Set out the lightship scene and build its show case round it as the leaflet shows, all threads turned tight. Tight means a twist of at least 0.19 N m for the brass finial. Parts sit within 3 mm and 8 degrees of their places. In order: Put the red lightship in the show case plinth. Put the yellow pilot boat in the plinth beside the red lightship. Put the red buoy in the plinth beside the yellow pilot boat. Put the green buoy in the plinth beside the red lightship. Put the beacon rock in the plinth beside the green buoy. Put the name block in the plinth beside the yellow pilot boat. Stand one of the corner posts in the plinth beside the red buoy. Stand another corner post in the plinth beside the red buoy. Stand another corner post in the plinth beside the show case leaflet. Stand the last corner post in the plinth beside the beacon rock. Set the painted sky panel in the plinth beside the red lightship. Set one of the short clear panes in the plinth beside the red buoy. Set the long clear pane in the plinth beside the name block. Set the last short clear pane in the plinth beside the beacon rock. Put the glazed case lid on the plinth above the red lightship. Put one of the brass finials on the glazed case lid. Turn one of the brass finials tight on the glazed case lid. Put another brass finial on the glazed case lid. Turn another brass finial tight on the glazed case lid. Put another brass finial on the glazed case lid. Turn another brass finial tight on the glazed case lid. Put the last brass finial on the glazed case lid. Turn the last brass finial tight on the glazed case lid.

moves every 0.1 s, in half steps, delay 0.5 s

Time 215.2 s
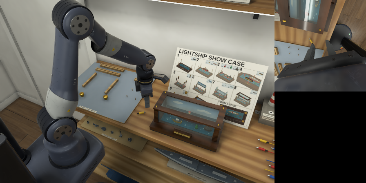C542 R495689435500600499510499400039e449569400

R385520552501458503500
R386520551501458503500
R384520551502458501500
R385520552502460501500
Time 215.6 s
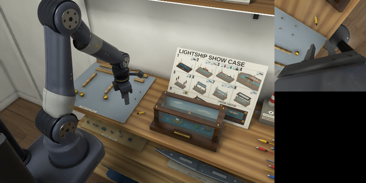C542 R470693446501600500540500408039e439568405

R385520552499458502500
R386520551499458502500
R386520551501460503500
R391520551501462503500
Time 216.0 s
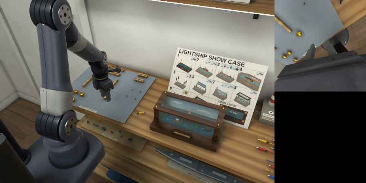C542 R448697455500600500564500423039e430569412

R404518544501466503503
R427514532502472501500
R453516522502482501500
R477524512501492503500
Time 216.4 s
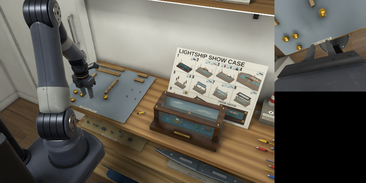C542 R419702467501600499587499451039e419572422

R490524506501496503500
hold
hold
hold
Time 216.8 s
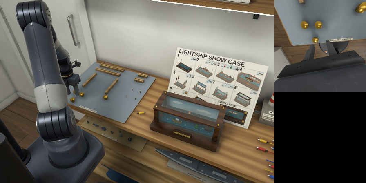C542 R399706476501600499597499475042e409578429

hold
hold
hold
R504500498
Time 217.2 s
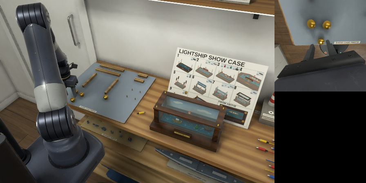C542 R395711478500600500598500479042e406581433

hold
hold
hold
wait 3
R504508498
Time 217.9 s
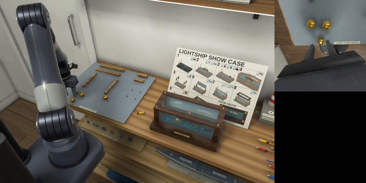C542 R395711477500600500598500479042e406581433

R504520498
R502528497
R501528498
R501524498
R501520498500500500500
R502512497
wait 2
